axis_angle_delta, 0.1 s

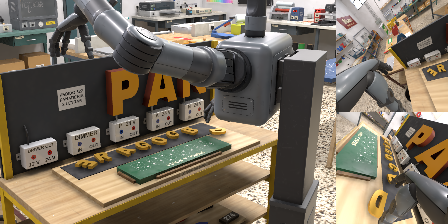R 389 -567 93, 6 1 -100, 78 63 6, 92, tips 17 -8 123, 29 101 125, 6 101 125, -13 41 67. L 533 275 542, 0 0 -100, -100 0 0, 96, tips 17 13 122, 29 -106 123, 6 -107 125, -18 -107 121. Camera -373 1340 793, 46 -84 -31, -88 -48 -1

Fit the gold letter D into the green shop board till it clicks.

right position: -1.0 0.2 0.0; rotation: -0.01 -0.03 1.00 8.1; gripper: 9.2; thumb: 0.0 0.0 0.0; index: 0.0 -0.1 0.0; middle: 0.0 0.0 0.0; ring: 0.0 0.0 0.0
left position: 0.1 0.0 0.0
